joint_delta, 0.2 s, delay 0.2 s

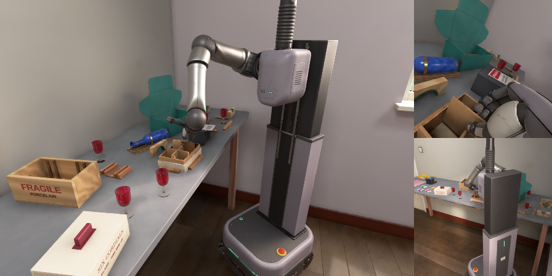R joints 112 0 29 87 121 88 25, 442 -143 79, 19 -41 -89, -75 -65 13, 16, tips 13 23 104, 18 52 105, 3 51 105, -11 52 102. Torso joints 766. Base. Camera 886 632 468, -54 -75 -39, -81 59 0

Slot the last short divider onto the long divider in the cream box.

R520615542480563505359493t500506499i499497500m500496500r501496500 B500500500
